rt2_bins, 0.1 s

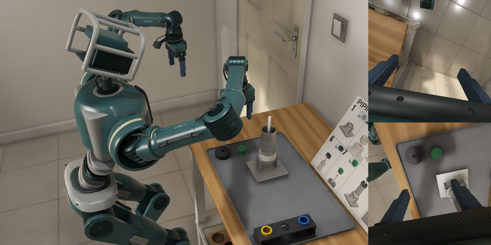R 427 -183 979, 0 -1 -100, 99 -13 0, 77. L 362 206 1024, 0 0 -100, 0 100 0, 110. Base. Camera -156 -1205 1805, 28 77 -58, 91 -40 -8

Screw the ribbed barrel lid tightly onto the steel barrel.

0 123 136 112 128 128 141 78 128 128 128 128 128 128 0 128 128 128
